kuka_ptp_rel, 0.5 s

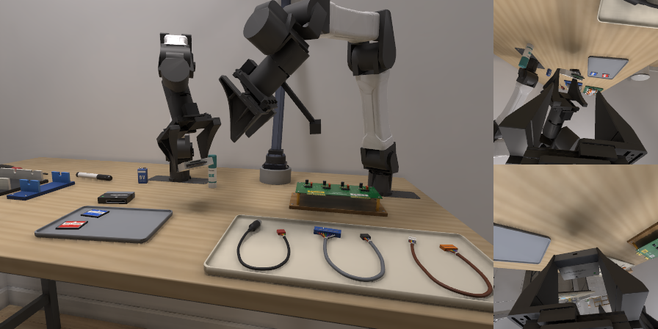R joints 24 -14 122 49 76 -19, 288 -171 100, 24 36 -90, -73 68 8, 69. L joints 39 19 76 60 51 -50, 339 -31 179, -14 -70 -70, 99 -16 -3, 75. Camera 938 99 235, -96 -20 -19, -20 98 1

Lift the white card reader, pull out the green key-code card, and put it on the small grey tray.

R: PTP_REL {A1 -0.10, A2 3.81, A3 -5.82, A4 0.72, A5 -7.88, A6 -17.91}
R: GRIP(59.1)
L: PTP_REL {A1 3.07, A2 4.00, A3 -5.49, A4 2.10, A5 1.22, A6 -3.23}
